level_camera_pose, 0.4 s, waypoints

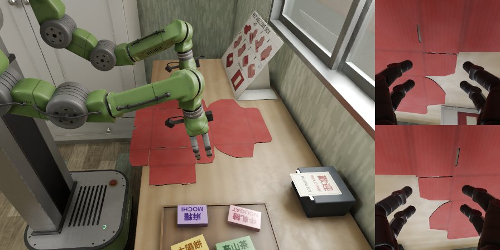R 46 585 594, 20 97 12, -10 -10 99, 79, tips 19 -48 147, 18 47 147, -18 47 147, -18 -47 147. L 25 584 911, 21 97 -10, -2 10 99, 80, tips 19 48 146, 18 -48 146, -18 -48 146, -18 48 146. Base. Camera 646, 0 65 76, 100 0 0
R512646399520597512490490599079t500500500i500500500m500500500r500500500 L506646478521597490498510599080t500500500i500500500m500500500r500500500 B500500500

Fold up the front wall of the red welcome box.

R506647407514599507454500589080t499500499 L487645477527596497530495595049t500485486i500515485m500515485r500485485
